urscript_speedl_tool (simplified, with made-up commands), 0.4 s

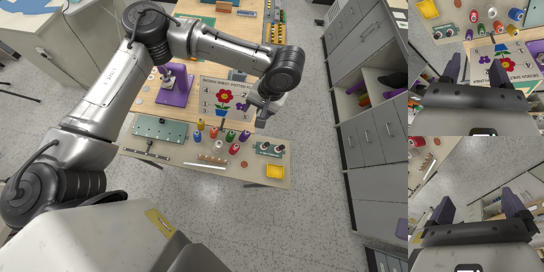R 411 292 -102, 0 100 0, 77 0 -63, 94. L 182 406 251, 0 100 0, -84 0 54, 58. Base. Head 39 69. Camera 895, 0 93 36, 100 0 0

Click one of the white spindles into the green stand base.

right: speedl(in_tool([0.000, 0.000, 0.000, 0.00, 0.00, 0.00]), a=5)
right: rq_move(0)
left: speedl(in_tool([0.081, 0.076, 0.198, -0.01, 0.00, -0.19]), a=5)
left: rq_move(187)
set_base([0.000, 0.000, 0.000])
set_head([0.00, 0.00])
